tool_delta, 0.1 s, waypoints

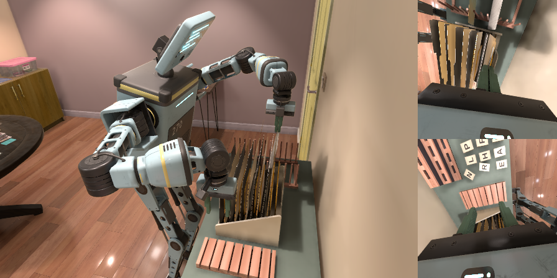R -1 610 622, 1 100 1, -96 1 27, 50. L 264 540 1014, -3 100 1, 96 4 -27, 1. Base. Camera 1686, -2 49 87, 100 5 0

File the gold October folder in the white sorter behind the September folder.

R500500500499500500500 L500500535501501500499 B500499500
